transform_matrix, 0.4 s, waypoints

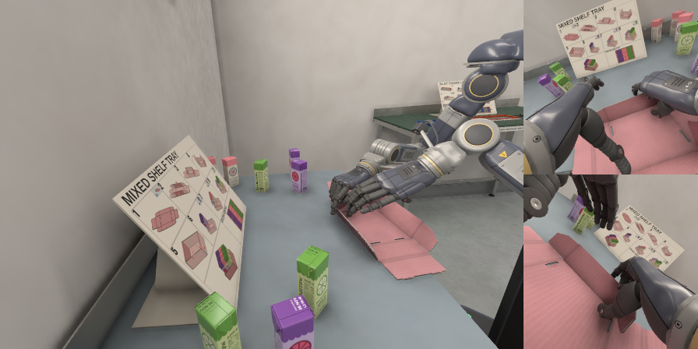R 557 -39 913, 37 21 -90, 78 45 43, 38, tips 16 10 124, 15 83 125, 6 44 74, -9 40 66, -21 39 59. L 502 47 977, 19 -32 -93, -97 -19 -13, 96, tips 15 36 106, 21 -130 107, 4 -130 108, -12 -131 104, -30 -123 86. Base. Camera 774 585 1293, 1 -93 -37, -100 2 -7
right matrix: -0.494 0.785 0.374 0.557 0.869 0.445 0.215 -0.039 0.002 0.431 -0.902 0.913; gripper: 0.038; thumb: 0.016 0.010 0.124; index: 0.015 0.083 0.125; middle: 0.006 0.044 0.074; ring: -0.009 0.040 0.066; little: -0.021 0.039 0.059
left matrix: 0.131 -0.974 0.186 0.502 -0.930 -0.185 -0.316 0.047 0.342 -0.132 -0.930 0.977; gripper: 0.096; thumb: 0.015 0.036 0.106; index: 0.021 -0.130 0.107; middle: 0.004 -0.130 0.108; ring: -0.012 -0.131 0.104; little: -0.030 -0.123 0.086
base: 0.000 0.000 0.000

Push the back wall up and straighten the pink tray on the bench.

right matrix: -0.495 0.788 0.367 0.575 0.869 0.448 0.210 -0.032 0.001 0.423 -0.906 0.901; gripper: 0.055; thumb: 0.015 -0.006 0.123; index: 0.015 0.084 0.126; middle: 0.006 0.044 0.075; ring: -0.010 0.040 0.065
left matrix: 0.131 -0.974 0.185 0.502 -0.931 -0.185 -0.316 0.047 0.342 -0.131 -0.931 0.977; thumb: 0.015 0.037 0.106; index: 0.021 -0.129 0.107; little: -0.030 -0.125 0.084
